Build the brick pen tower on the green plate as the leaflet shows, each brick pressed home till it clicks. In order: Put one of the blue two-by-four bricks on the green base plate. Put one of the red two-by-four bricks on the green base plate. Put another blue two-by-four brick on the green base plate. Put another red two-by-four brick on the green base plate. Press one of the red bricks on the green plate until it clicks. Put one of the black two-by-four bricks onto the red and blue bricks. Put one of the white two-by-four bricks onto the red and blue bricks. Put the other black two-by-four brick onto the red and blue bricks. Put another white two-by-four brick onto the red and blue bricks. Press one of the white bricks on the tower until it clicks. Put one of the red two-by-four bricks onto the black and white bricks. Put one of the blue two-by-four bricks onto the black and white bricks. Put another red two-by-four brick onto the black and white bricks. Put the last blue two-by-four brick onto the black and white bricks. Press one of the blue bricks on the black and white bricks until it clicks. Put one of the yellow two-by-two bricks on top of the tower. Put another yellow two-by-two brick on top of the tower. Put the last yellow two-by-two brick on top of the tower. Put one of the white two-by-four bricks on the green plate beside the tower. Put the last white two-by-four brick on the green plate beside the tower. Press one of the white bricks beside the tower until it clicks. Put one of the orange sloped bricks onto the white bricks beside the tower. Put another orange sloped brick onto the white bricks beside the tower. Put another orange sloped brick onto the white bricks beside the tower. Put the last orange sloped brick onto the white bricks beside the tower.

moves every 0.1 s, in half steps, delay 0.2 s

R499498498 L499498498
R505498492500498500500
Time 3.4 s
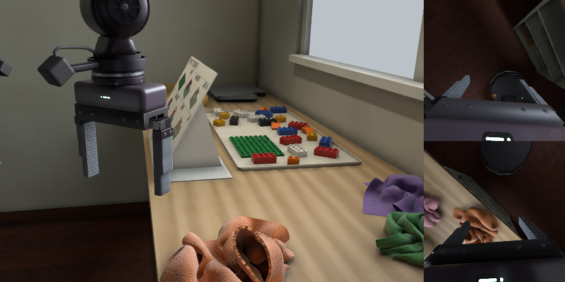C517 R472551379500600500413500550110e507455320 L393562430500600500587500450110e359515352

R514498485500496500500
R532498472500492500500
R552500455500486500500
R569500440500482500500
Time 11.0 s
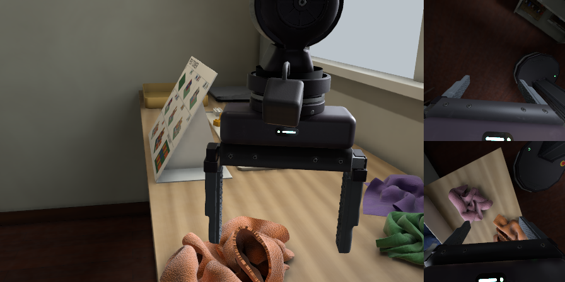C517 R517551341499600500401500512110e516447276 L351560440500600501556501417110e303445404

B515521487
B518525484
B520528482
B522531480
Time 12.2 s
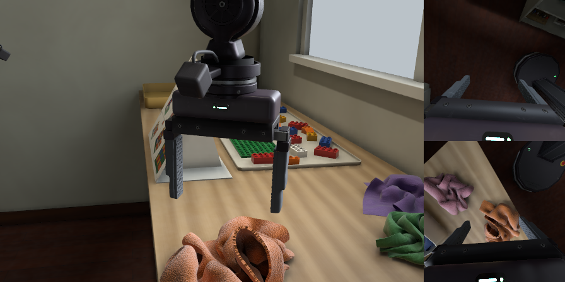C517 R504551365500600500405500531110e492447299 L360560494500600500540500408110e306445464

R499500499 B539554465
B540555464
B541557464
B542558464
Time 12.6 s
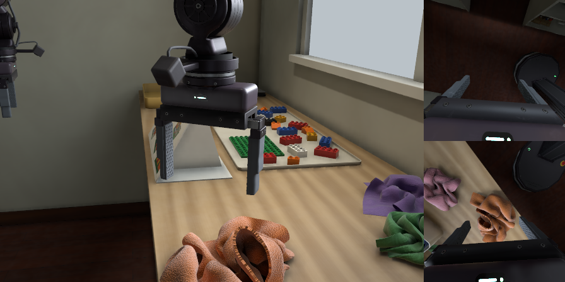C517 R499551379500600500409500541110e481447315 L370560522500600500530500405110e313445498

B543558463
B543558463
B543558463
B543558463
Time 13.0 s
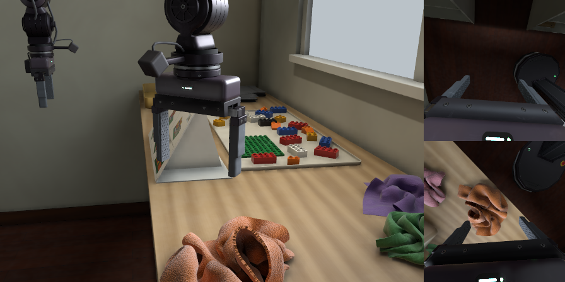C517 R495551396500600500414500551110e470447333 L383560552500600500519500402110e324445534

B542558463
B541558463
B541556464
B540555465
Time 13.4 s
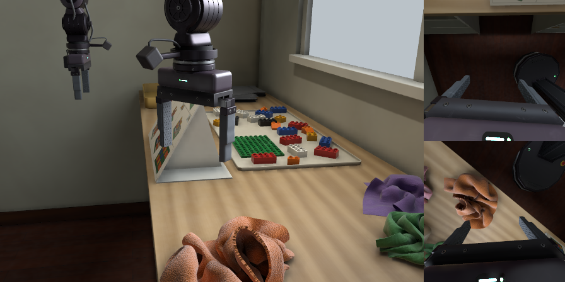C517 R494551412499600500421500561110e461447353 L401560581500600500507500400110e339445570

B539554466
B538552467
B537550468
B535548469
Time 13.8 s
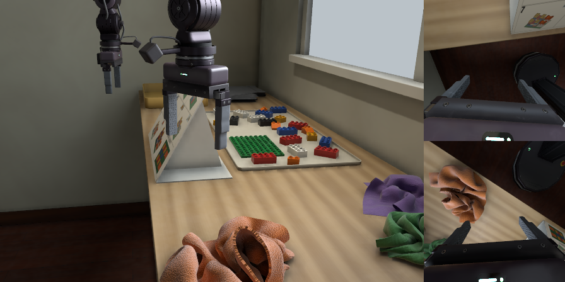C517 R494551428500600500428500569110e455447373 L420560606500600500496500400110e357445602

B532546471
L499496497500500500500 B530543473
L497496497 B529540474
B527537476
